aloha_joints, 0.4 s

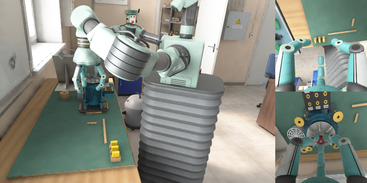R joints 102 7 -101 76 -107 100 134, 538 16 222, 0 0 -100, 13 99 0, 12, tips 0 -14 145, 12 6 145, -13 7 146. L joints 145 79 -122 122 -117 130 -42, 328 411 317, 0 0 -100, 79 -62 0, 59, tips 0 38 147, 33 -19 146, -33 -19 146. Torso joints 448. Base. Camera -54 1015 576, 27 -89 -36, -95 -31 6
[2.531, 1.375, -2.136, 2.134, -2.041, 2.261, -0.732, 0.42, 0.000, 0.038, 0.147, 0.033, -0.019, 0.146, -0.033, -0.019, 0.146, 1.784, 0.121, -1.768, 1.330, -1.866, 1.747, 2.336, 0.08, 0.000, -0.014, 0.145, 0.012, 0.006, 0.145, -0.013, 0.007, 0.146, 0.448, 0.000, 0.000, 0.000]

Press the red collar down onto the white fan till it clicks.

[2.526, 1.370, -2.137, 2.127, -2.038, 2.255, -0.732, 0.42, 0.000, 0.038, 0.147, 0.033, -0.019, 0.146, -0.033, -0.019, 0.146, 1.763, 0.117, -1.775, 1.323, -1.873, 1.734, 2.337, 0.18, 0.000, 0.013, 0.128, -0.021, -0.012, 0.117, 0.022, -0.013, 0.115, 0.447, 0.000, 0.000, 0.000]
